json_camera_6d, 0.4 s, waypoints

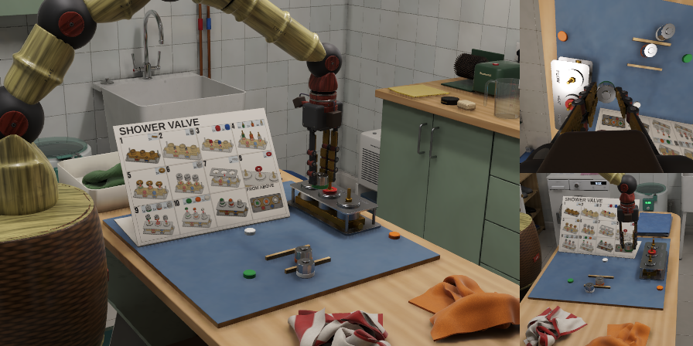R 147 3 1797, -1 95 32, -73 21 -65, 38. Base. Camera 755, 1 -95 -32
{"arm": {"position": [0.147, 0.003, 1.797], "rotation": [0.679, 0.237, -0.694, -0.734, 0.210, -0.646], "gripper": 0.038}, "base": [0.000, 0.000, 0.000]}

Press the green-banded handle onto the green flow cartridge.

{"arm": {"position": [0.217, -0.007, 1.847], "rotation": [0.694, 0.232, -0.682, -0.720, 0.221, -0.658], "gripper": 0.028}, "base": [0.000, 0.000, 0.000]}
